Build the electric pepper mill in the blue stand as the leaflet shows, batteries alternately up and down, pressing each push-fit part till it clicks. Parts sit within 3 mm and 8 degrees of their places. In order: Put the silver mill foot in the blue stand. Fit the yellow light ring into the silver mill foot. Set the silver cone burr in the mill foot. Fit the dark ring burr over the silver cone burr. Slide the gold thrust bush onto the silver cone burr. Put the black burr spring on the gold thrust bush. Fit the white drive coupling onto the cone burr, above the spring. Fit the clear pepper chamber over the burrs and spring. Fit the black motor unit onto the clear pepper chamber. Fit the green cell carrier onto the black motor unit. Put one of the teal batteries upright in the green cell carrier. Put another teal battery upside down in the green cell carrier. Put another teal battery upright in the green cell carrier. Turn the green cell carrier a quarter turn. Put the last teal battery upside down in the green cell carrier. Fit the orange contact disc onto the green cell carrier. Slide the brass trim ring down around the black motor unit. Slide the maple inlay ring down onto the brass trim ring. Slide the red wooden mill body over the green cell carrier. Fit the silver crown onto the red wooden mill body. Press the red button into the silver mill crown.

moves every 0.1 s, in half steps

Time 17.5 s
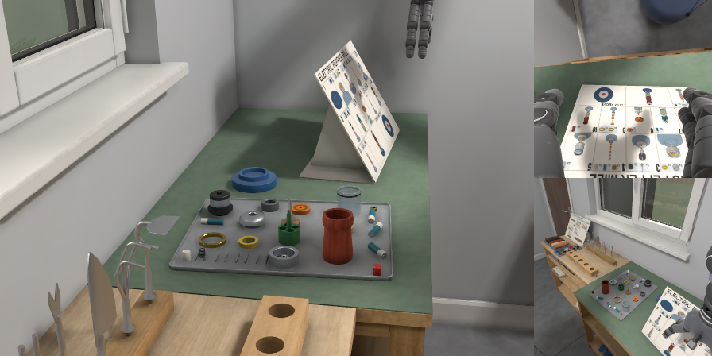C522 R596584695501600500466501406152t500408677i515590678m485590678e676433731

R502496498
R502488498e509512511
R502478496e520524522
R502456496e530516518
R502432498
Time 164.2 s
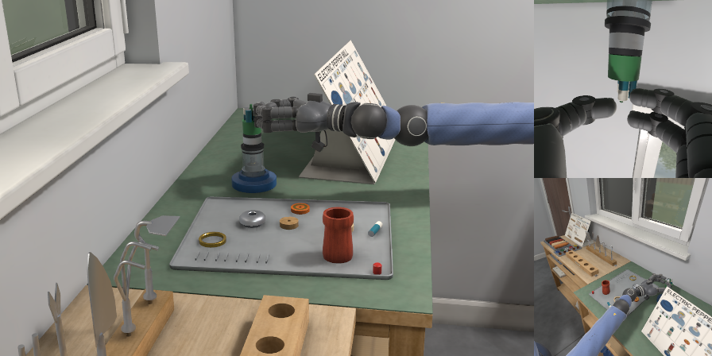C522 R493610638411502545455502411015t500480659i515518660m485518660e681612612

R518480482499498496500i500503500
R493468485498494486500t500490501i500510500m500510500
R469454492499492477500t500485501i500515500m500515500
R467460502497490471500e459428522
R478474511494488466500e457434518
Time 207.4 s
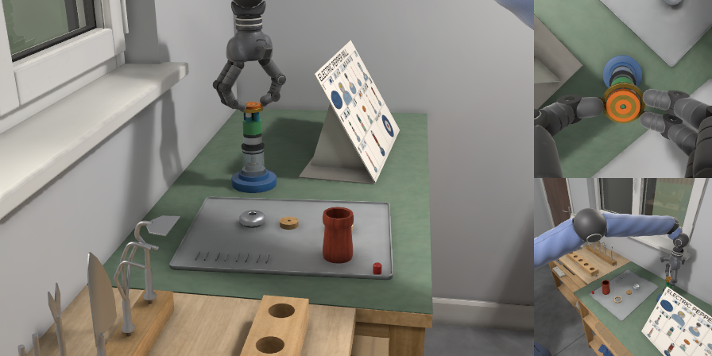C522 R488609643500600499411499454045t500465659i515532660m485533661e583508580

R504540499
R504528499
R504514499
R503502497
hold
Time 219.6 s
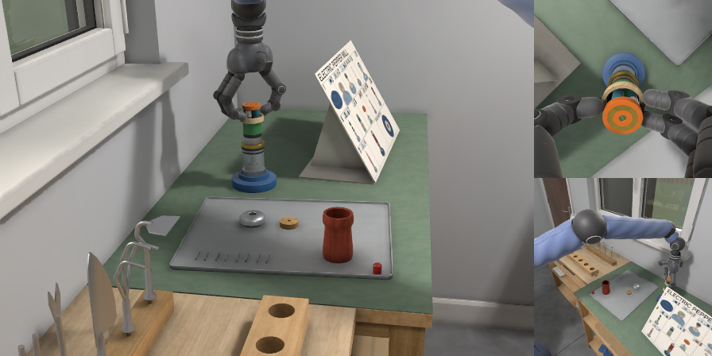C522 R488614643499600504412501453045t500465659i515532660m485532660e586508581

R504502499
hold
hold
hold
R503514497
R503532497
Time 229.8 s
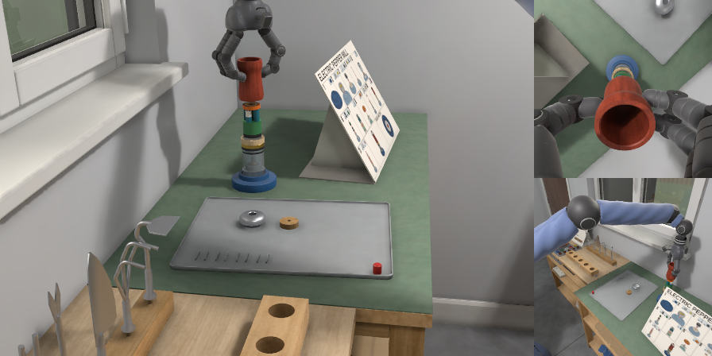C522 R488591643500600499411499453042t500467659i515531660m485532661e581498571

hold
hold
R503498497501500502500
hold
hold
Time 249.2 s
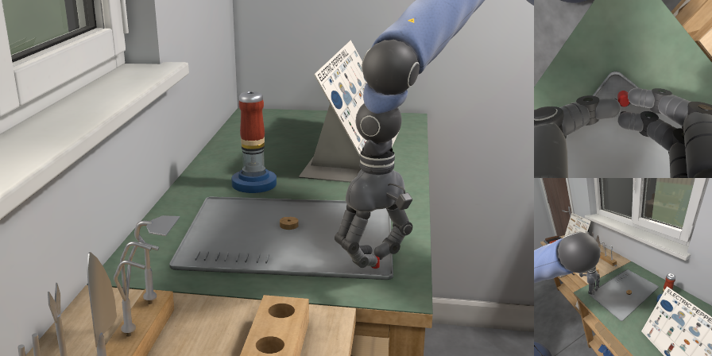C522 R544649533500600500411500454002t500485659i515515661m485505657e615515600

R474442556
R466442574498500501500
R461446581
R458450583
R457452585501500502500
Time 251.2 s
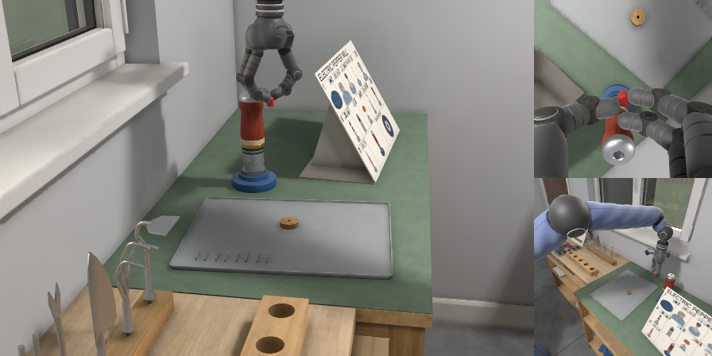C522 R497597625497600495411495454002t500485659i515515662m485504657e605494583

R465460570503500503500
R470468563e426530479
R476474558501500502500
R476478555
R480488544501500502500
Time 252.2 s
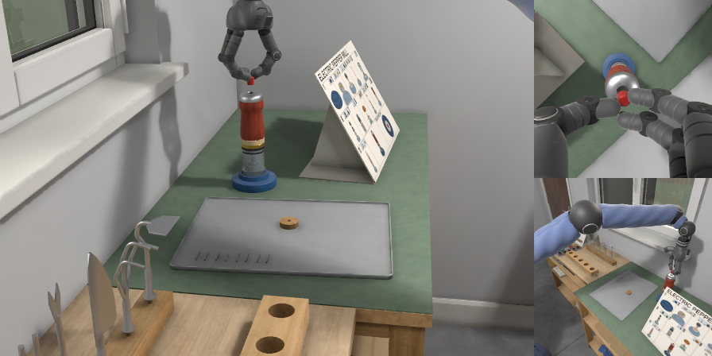C522 R487591644496600496412494454002t500485659i515515662m485504657e582502574

hold
hold
R503498497
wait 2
R503498497
R503508497
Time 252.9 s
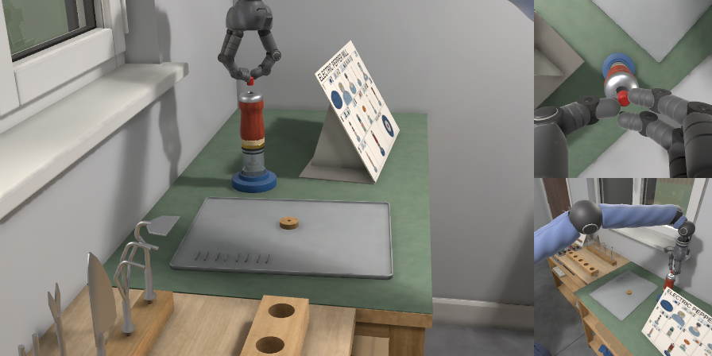C522 R487591644496600496411494454002t500485659i515515662m485504657e582502574

R504518499498500501500
R503522500
R504520499
R503514497
R503510497
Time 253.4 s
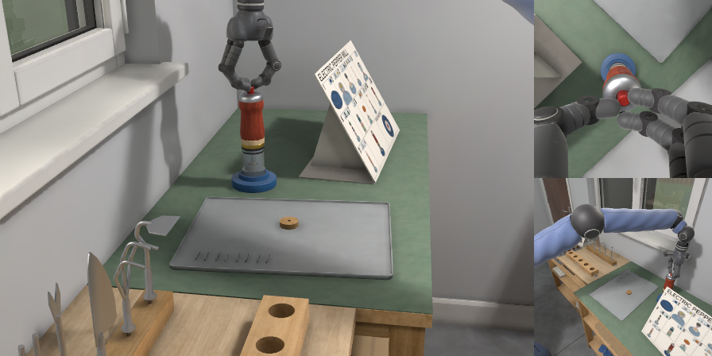C522 R487597645495600495411494454002t500485659i515515662m485504657e583504577

R503510497
R503510497
hold
Rt500506498i500488493
hold
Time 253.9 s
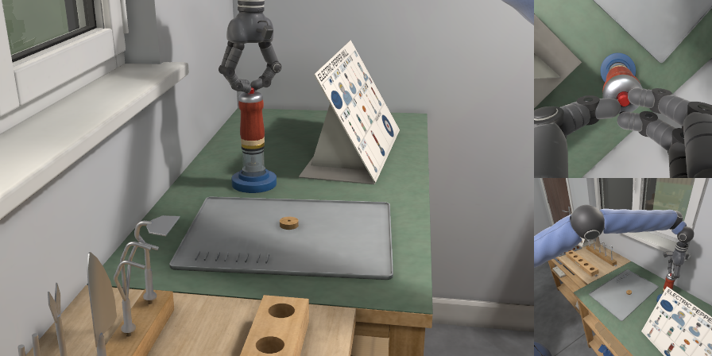C522 R487598644495600495411494454002t500485659i515515661m485504657e584505578

hold
R503502497t500503499i500494497
R505496496t500500499i500500501
Rt500499499i500502500m500502500
R503494497t500497499i500504500m500503500
R503482497t500496500i500505500m500505500
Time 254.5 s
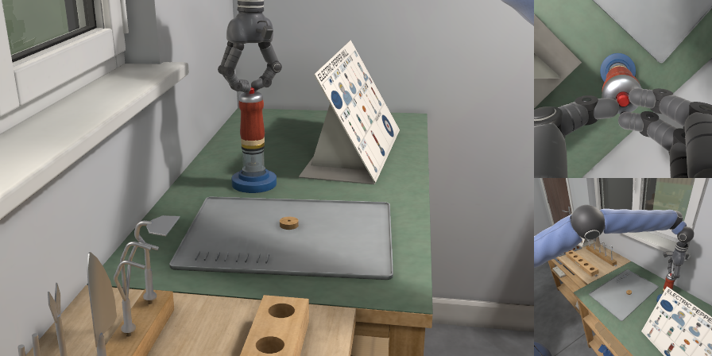C522 R487598644495600495412494454004t500484659i515516661m485505657e584505578

R507466496t500500501i500501500m500501500
R519448494t500493500i500507500m500513501
R532438491t500486501i500514499m500520502
R549448487t500481502i500518502m500522504e530460492
R564464485t500486501i500512501m500519503e553452497
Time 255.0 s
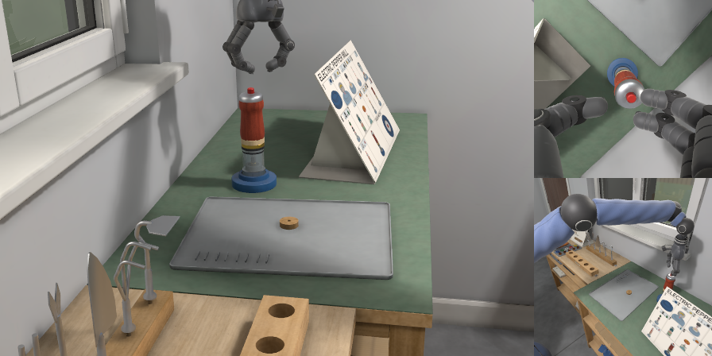C522 R495586642495600495411494454040t500467661i515532662m485527660e590496576

R575472483t500493500e563458506
R581474483
R585474482
R585474482
R574480484
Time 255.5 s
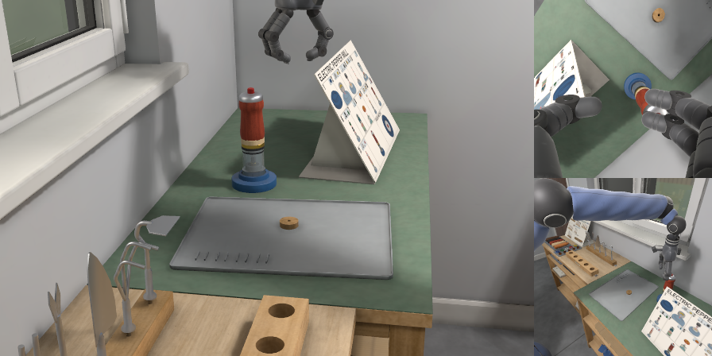C522 R516580638494600495412493454049t500463660i515535662m485535661e616484579

R548494488
R525504492
R510506497
R503500497
hold
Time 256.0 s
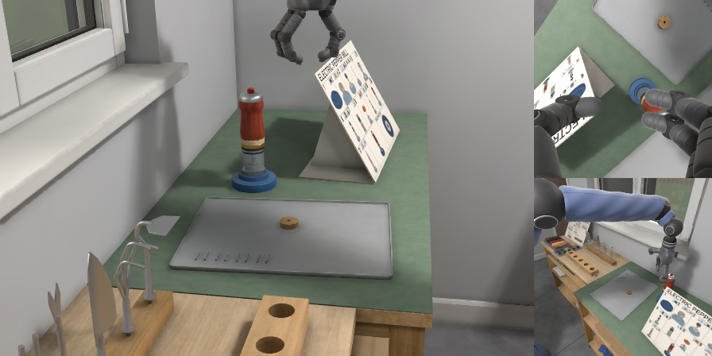C522 R521580637495600495411493454049t500463660i515535662m485535661e623483580

hold
hold
hold
hold
hold
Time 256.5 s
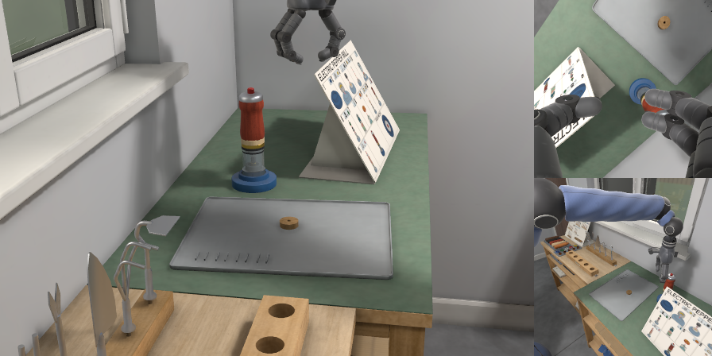C522 R521580637495600495411494454049t500463660i515535662m485535661e623482580

hold
hold
hold
hold
hold
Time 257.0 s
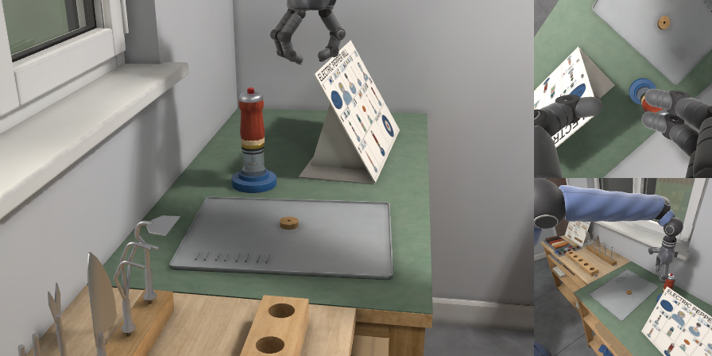C522 R521580637495600495411494454049t500463660i515535662m485535661e623482580

done
